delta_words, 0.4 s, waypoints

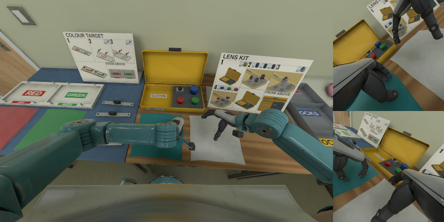R 204 472 240, -32 94 -9, -25 1 97, 96, tips 15 -12 123, 21 106 124, 4 106 125. L 63 516 230, 12 99 -3, -27 0 -96, 37, tips 15 -21 124, 21 -73 125, 4 -73 125. Base. Head 0 55. Camera 556, 0 82 57, 100 0 0

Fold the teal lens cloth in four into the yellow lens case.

Rt500500500i500500501m500500500 L down 23t500500500i500500500 B500500500 E500500
